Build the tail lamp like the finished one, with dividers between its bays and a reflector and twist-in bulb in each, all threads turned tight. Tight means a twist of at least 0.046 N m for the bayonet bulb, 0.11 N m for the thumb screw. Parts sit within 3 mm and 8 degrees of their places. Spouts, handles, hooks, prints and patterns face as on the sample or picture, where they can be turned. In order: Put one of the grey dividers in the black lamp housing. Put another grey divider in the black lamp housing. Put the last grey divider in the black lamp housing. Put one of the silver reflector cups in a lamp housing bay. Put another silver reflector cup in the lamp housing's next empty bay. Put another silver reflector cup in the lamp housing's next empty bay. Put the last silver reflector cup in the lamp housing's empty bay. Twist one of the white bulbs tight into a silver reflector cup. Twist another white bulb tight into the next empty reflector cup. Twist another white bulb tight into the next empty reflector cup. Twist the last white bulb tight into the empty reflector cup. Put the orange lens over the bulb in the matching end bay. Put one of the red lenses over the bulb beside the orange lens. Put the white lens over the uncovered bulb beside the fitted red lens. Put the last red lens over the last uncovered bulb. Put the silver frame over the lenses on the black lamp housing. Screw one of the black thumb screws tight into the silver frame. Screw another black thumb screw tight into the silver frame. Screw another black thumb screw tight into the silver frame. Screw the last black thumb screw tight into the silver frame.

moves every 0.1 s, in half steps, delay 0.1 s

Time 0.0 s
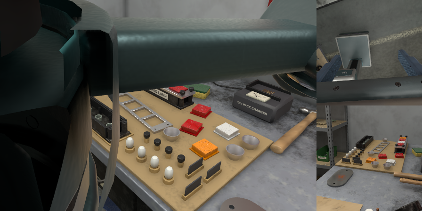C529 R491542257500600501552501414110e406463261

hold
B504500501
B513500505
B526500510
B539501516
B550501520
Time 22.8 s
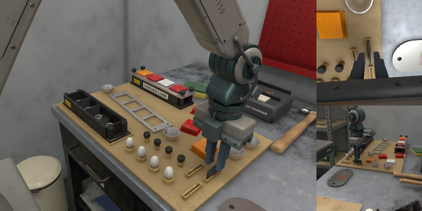C529 R535593357500600500568500427017e481473325

hold
R500502500
hold
R500500500500500500483
hold
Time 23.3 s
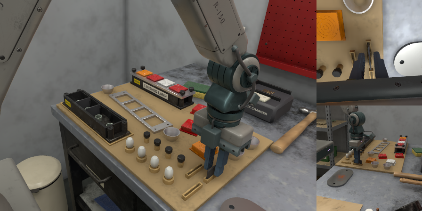C529 R535596357500600500568500427017e483475326

hold
hold
R500492500
R500476500
R490458507
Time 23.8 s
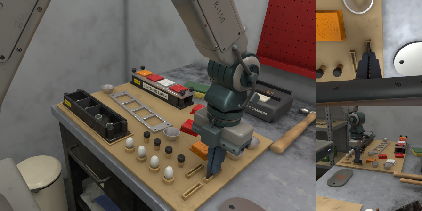C529 R535595357500600500568500427002e482474326

R469440521
R442444539499500502500
R423464552498500503500
R412486559496500505500
R407498562
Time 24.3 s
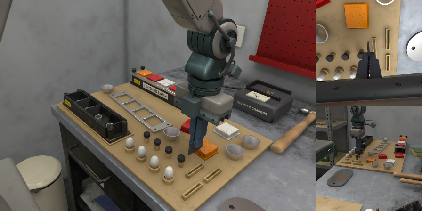C529 R523584366499600499568500427002e471469325

R404500563498500503500
R405500561498500503500
R407500562496500505500
R407500562
R409500563499500504500
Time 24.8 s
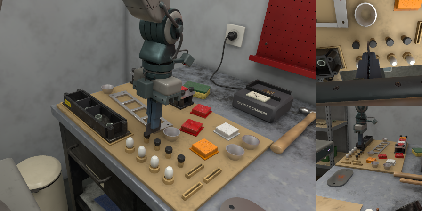C529 R496584383496600496568499427002e462468331

R408500561499500504500
R407500562498500503500
R407500562498500503500
R415500558498500503500
R429502546
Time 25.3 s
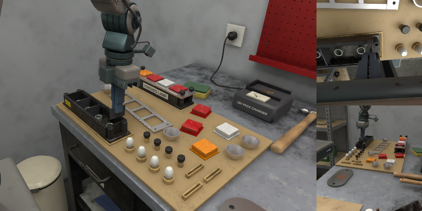C529 R475584397494600494568500427002e458469336

R453502532499500502500
R476504515
R494504505
R500502500502500501500
hold
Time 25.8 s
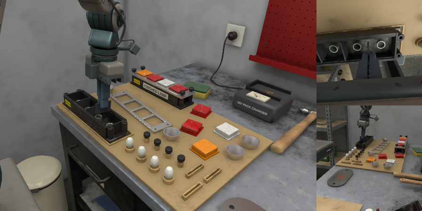C529 R467585403493599493568500427002e457470341

hold
hold
hold
R500506500
R500512500
R500514500
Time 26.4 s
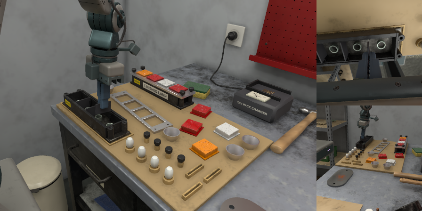C529 R467586403493599493568500427002e457471342

R502510501
R503506502
R505504504
R502504501502500497500
R502508501508500493500
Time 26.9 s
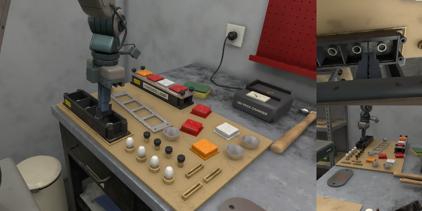C529 R467587403493600493568500427002e458471343

R500512500510500490500
R501514498511502489500
R501518498
R500520500502500497500
R500522500
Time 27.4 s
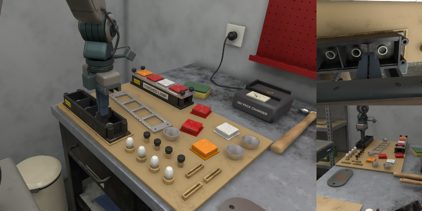C529 R467591403500600500568500426002e455470342

R500518500
R500512500
R500508500
hold
hold
R500504500500500500512
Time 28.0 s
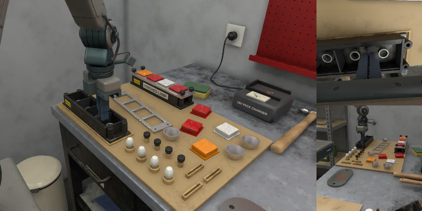C529 R467594403500600500568500427002e456471344

hold
hold
hold
R498490499
R500476500
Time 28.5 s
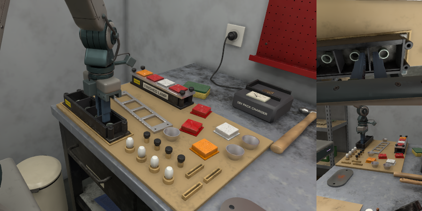C529 R467595403500600500568500427014e456472345

R500454507
R498428516
R495422539
R492438567
R489464593500500500486
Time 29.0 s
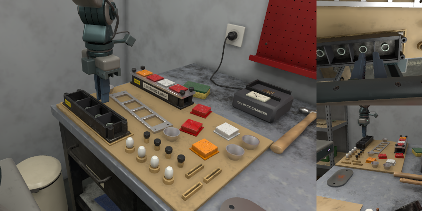C529 R466580408500600500568500427014e453469339

R487486606e517534566
R484496609
R484502609
R484504609
R486506607
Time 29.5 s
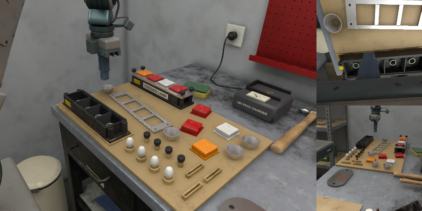C529 R462577438500600499568500427000e456480359

R488520601
R489544590
R492562567
R496566538
R499550514
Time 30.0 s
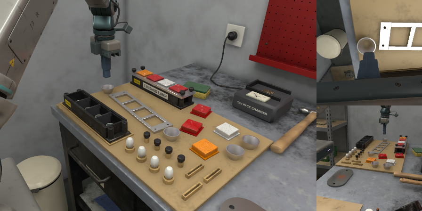C529 R460586457500600499568500427000e456494375

R500528503
R500512500
hold
hold
hold
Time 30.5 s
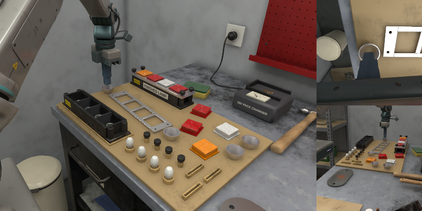C529 R460592458500600500568500427000e456498378

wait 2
R500510500
R500520500
R500526500
R500524500
R500514500
